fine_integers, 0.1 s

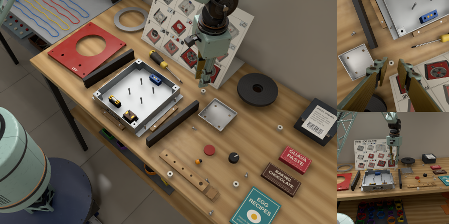R 152 -785 95, 0 4 -100, 99 15 0, 30. Base. Camera -534 -585 947, 54 -6 -84, -12 -99 0
15176,-78531,9494,-20222,-23621,-494,2973,0,0,0

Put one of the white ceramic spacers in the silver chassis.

15325,-79857,6394,-19900,-24299,4,2973,24,-9,0
